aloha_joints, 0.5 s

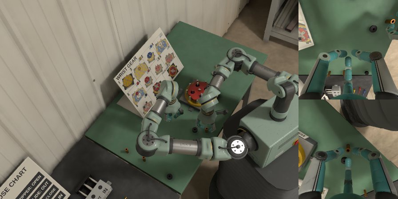R joints 94 -13 -90 105 -121 107 143, 290 153 60, 0 0 -100, -52 86 0, 26, tips 0 -21 147, 18 10 146, -18 10 147. L joints 113 58 -102 120 -112 110 -104, 410 284 135, 0 0 -100, -62 -78 0, 11, tips 0 18 144, 10 -6 143, -10 -6 143. Torso joints 309. Base. Camera -390 770 1676, 51 -24 -82, -56 -82 -11
[1.969, 1.011, -1.774, 2.092, -1.952, 1.928, -1.807, 0.08, 0.000, 0.018, 0.144, 0.010, -0.006, 0.143, -0.010, -0.006, 0.143, 1.632, -0.219, -1.570, 1.841, -2.117, 1.874, 2.487, 0.18, 0.000, -0.021, 0.147, 0.018, 0.010, 0.146, -0.018, 0.010, 0.147, 0.309, 0.000, 0.000, 0.000]

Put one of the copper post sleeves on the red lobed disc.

[2.046, 1.221, -1.852, 2.097, -2.019, 2.004, -2.047, 0.18, 0.000, 0.021, 0.146, 0.018, -0.010, 0.147, -0.018, -0.010, 0.147, 1.632, -0.218, -1.571, 1.840, -2.117, 1.874, 2.486, 0.18, 0.000, -0.021, 0.147, 0.018, 0.011, 0.147, -0.018, 0.011, 0.147, 0.309, 0.000, 0.000, 0.000]
